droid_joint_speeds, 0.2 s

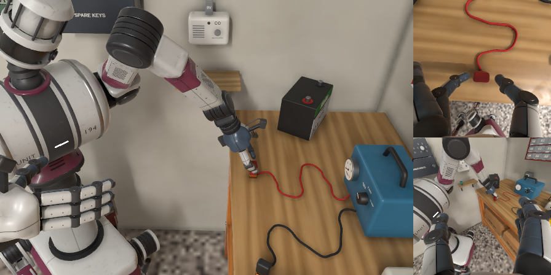R joints 144 47 58 93 11 -70 9, 495 -85 385, -27 92 -28, 96 27 -3, 126, tips 0 -75 145, 23 74 147, 0 74 147, -23 74 147. L joints 149 -15 -40 135 117 -24 5, 458 456 61, 34 34 -87, 71 -71 0, 47, tips 0 34 145, 23 -102 129, 0 -31 147, -23 -102 129. Torso joints 166. Camera 950 -211 810, -56 54 -63, 69 73 0

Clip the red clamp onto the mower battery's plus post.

[0.00, 0.00, 0.00, -0.01, 0.00, -0.01, 0.00, 0.00, 0.000, 0.000, 0.000, 0.000, 0.000, 0.000, 0.000, 0.000, 0.000, 0.000, 0.000, 0.000, -0.16, 0.06, 0.06, 0.00, 0.42, -0.06, -0.36, 0.70, 0.000, -0.013, 0.000, 0.000, 0.000, 0.000, 0.000, 0.014, 0.000, 0.000, 0.000, 0.000, -0.002]
